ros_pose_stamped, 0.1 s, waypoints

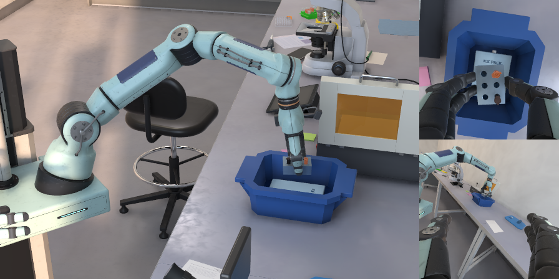R 523 -125 1139, 7 99 -12, 94 -2 34, 152, tips 0 -92 177, 15 90 178, -15 90 178. L 526 694 1034, 11 14 -98, 81 -59 0, 51, tips 0 40 176, 15 -33 178, -15 -33 178. Camera 1847 -428 1998, -75 47 -46, 53 85 -1
right_pose: {position: {x: 0.5234, y: -0.1254, z: 1.1389}, orientation: {x: -0.449, y: -0.598, z: -0.557, w: 0.362}}
right_gripper: {position: 0.1523}
right_thumb: {thumb_x: 0.0000, thumb_y: -0.0918, thumb_z: 0.1767}
right_index: {index_x: 0.0152, index_y: 0.0901, index_z: 0.1782}
right_middle: {middle_x: -0.0152, middle_y: 0.0901, middle_z: 0.1782}
left_pose: {position: {x: 0.5261, y: 0.6936, z: 1.0341}, orientation: {x: -0.887, y: -0.453, z: -0.080, w: 0.039}}
left_gripper: {position: 0.0507}
left_thumb: {thumb_x: 0.0000, thumb_y: 0.0399, thumb_z: 0.1764}
left_index: {index_x: 0.0152, index_y: -0.0332, index_z: 0.1777}
left_middle: {middle_x: -0.0152, middle_y: -0.0334, middle_z: 0.1781}

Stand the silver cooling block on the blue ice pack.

right_pose: {position: {x: 0.5232, y: -0.1257, z: 1.1390}, orientation: {x: -0.448, y: -0.598, z: -0.557, w: 0.362}}
left_pose: {position: {x: 0.5261, y: 0.6936, z: 1.0141}, orientation: {x: -0.887, y: -0.453, z: -0.080, w: 0.039}}
left_gripper: {position: 0.0366}
left_thumb: {thumb_x: 0.0000, thumb_y: 0.0257, thumb_z: 0.1734}
left_index: {index_x: 0.0152, index_y: -0.0214, index_z: 0.1744}
left_middle: {middle_x: -0.0152, middle_y: -0.0221, middle_z: 0.1760}
